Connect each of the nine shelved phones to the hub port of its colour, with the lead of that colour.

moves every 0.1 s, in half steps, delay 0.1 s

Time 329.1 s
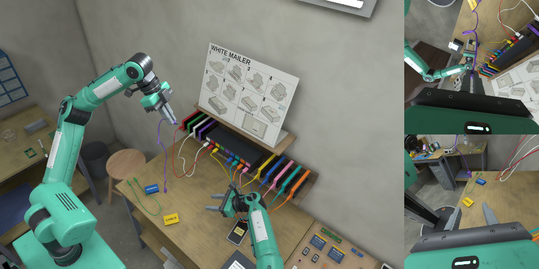C544 R501763419419548535539500592051e542716309 L472660434542589481540501592007e375667458

R453510526 L497444497
R471506516 L497466497
R486502508 L499482499
hold
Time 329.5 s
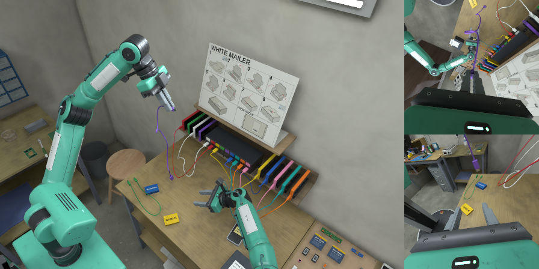C544 R490766425419547535539500592051e541717317 L471647434542589481540500592007e380661450

hold
L496500498
hold
hold
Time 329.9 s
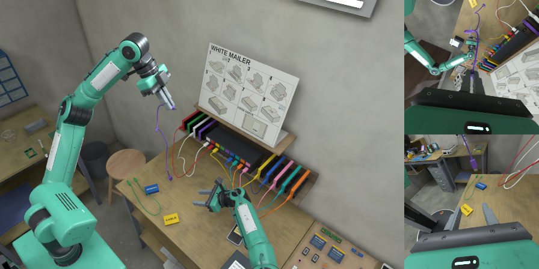C544 R490766426419547535539500592051e541717317 L472646434543589481540500592007e380661449

hold
hold
L497498497
hold
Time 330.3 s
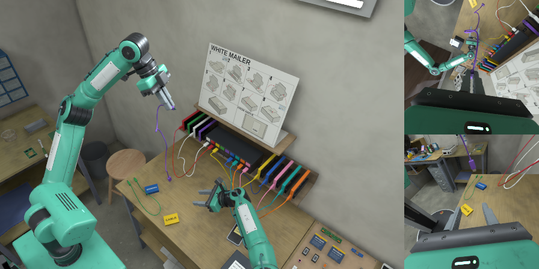C544 R490766426419547535539500592051e541717317 L472646434543589481540500592007e380661450

hold
hold
hold
hold
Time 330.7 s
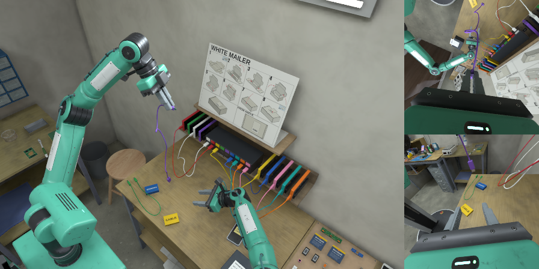C544 R490766426419547535539500592051e541717317 L472646434543589481540500592007e380661449

hold
hold
hold
hold
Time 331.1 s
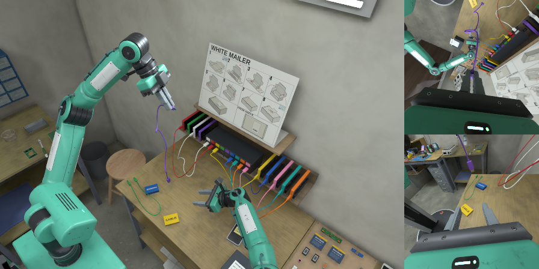C544 R490766426419547535539500592051e541717317 L472646434543589481540500592007e380661449

hold
hold
hold
hold
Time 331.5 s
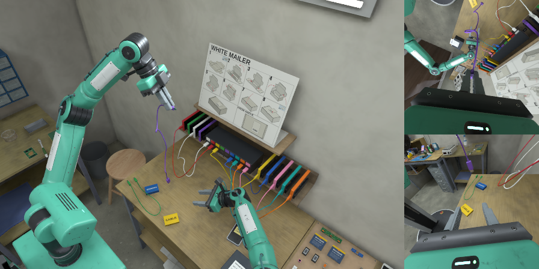C544 R490766426419547535539500592051e541717317 L472646434543589481540500592007e380661449

hold
hold
hold
hold
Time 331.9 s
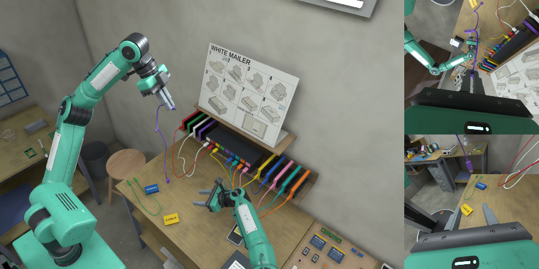C544 R490766426419547535539500592051e541717317 L472646434543589481540500592007e380661449

hold
hold
hold
R484492507503500500489 L497500500500496500500
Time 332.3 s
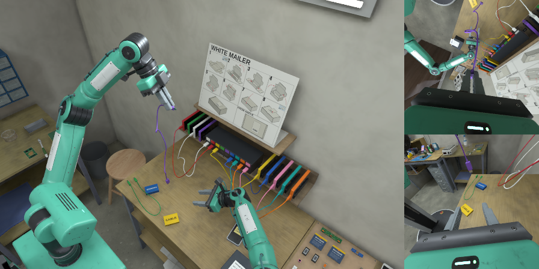C544 R490766426419547535539500592051e541717317 L472646434543589481540500592007e380661449

R467486515507502499500 L499500501500494500500
R444476525510502499500 L498498504500494500500
R424468536514502498500e490490537 L499498501500494500500
R413466541516502496500e486484546 L497498500
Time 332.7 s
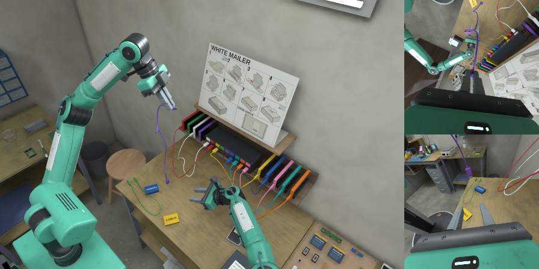C544 R483764429419545538540496591040e541716319 L472646434543589483537500593007e380661449

R411466543516504499500e485486548
R417474540513504499500e485494548
R430484533510502499500e485500548
R448494524
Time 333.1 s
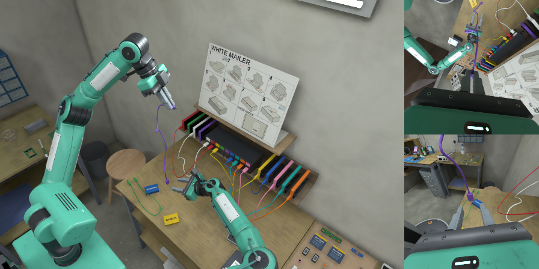C544 R464757439421542544542485590040e538713329 L472646434543589483535500594007e380661449

R464502515
R480502505
hold
hold
